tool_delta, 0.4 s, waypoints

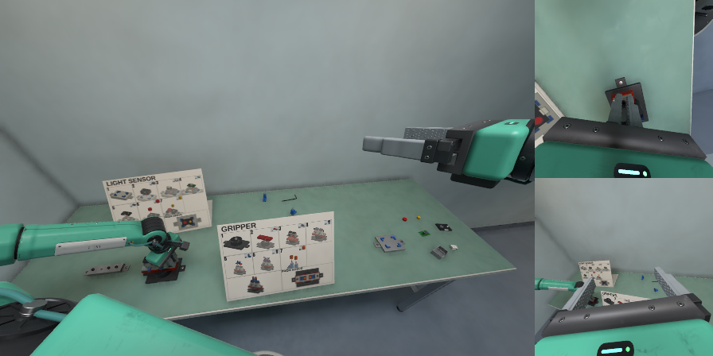R 201 131 256, -51 32 80, 86 11 51, 110. L -370 703 330, -1 100 0, -32 0 -95, 9. Base. Head 15 40. Camera 1638, 0 64 77, 100 0 0

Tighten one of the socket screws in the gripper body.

R500500499500500500500 L499497500500500425515 B500500500
